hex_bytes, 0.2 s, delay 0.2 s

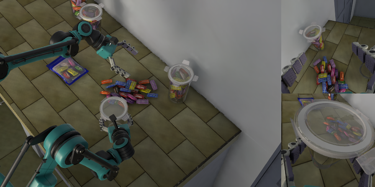R -88 1419 851, -19 52 84, 98 0 22, 97. L -11 1259 1017, 79 58 -20, -25 0 -97, 116. Camera 1549, 1 82 57, 100 -2 0

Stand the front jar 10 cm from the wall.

81F8127E18008008003F48008007FF800800800009
